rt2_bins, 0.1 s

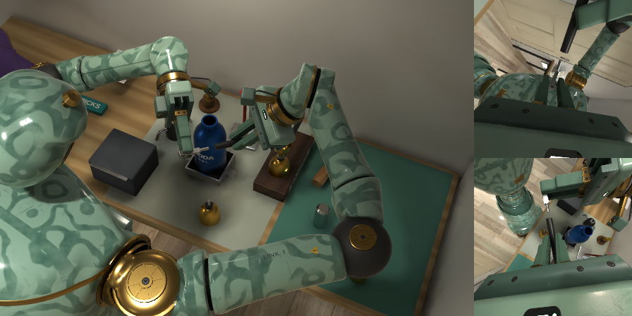R 444 -152 274, -28 53 -80, 60 75 29, 11. L 371 -80 269, -66 -70 -28, -11 -27 96, 17. Base. Camera -157 -532 1188, 50 32 -81, 56 -83 2

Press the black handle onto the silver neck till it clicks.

0 123 127 130 120 135 119 255 126 130 129 121 134 118 255 128 128 128
